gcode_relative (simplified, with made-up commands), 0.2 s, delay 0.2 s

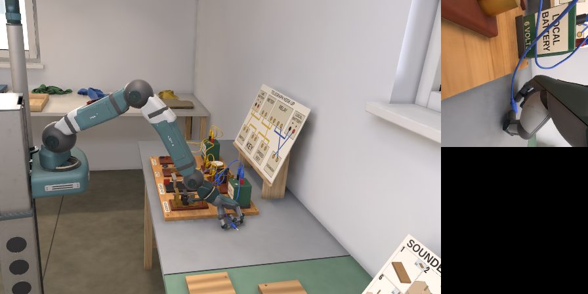R 629 -321 0, 13 -59 -79, 98 18 2, 11, tips 17 29 106, 18 66 107, 6 43 74. Base. Camera 38 -1443 755, 39 86 -33, 92 -39 7

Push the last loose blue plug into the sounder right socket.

G91 G1 X0.0 Y0.0 Z0.0 A0.0 B0.0 C0.0 S3.2
M100 (index) 0.0 -2.7 0.1
